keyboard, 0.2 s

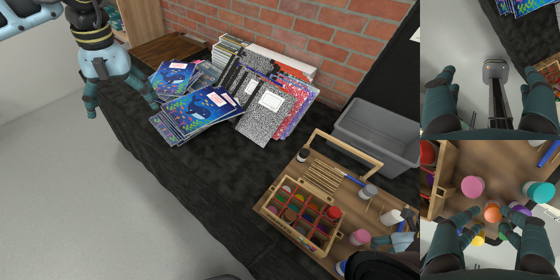R 486 628 100, 0 100 1, 98 1 -22, 31, tips 19 -24 131, 19 24 131, -19 24 131, -19 -24 131. L -192 293 344, 0 100 0, 98 0 21, 112, tips 19 66 131, 19 -66 131, -19 -66 131, -19 66 131. Base. Camera 719, 0 78 63, 100 0 0

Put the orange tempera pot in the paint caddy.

-
